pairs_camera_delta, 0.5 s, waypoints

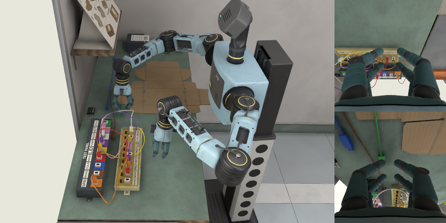R -219 -16 1769, -4 88 47, 100 3 1, 17, tips 19 -17 131, 19 16 130, -19 17 130, -19 -16 130. L -32 149 1366, -18 76 63, 2 64 -77, 27, tips 19 22 131, 19 -22 131, -19 -22 131, -19 21 131. Base. Camera 1173, 4 -77 -64

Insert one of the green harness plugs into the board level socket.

R: position x=-23 y=+29 z=+5 rotation rx=+0.1 ry=+0.2 rz=+0.5 grip=+2 thumb thumb_x=+0 thumb_y=+1 thumb_z=+1 index index_x=+0 index_y=+0 index_z=+1 middle middle_x=+0 middle_y=+0 middle_z=+1 ring ring_x=+0 ring_y=+0 ring_z=+1 | L: position x=+0 y=+0 z=+0 grip=-1 thumb thumb_x=+0 thumb_y=+0 thumb_z=+0 index index_x=+0 index_y=-1 index_z=+0 middle middle_x=+0 middle_y=+0 middle_z=+0 ring ring_x=+0 ring_y=+0 ring_z=+0 | base forward=+0 left=+0 turn_left=+0.0
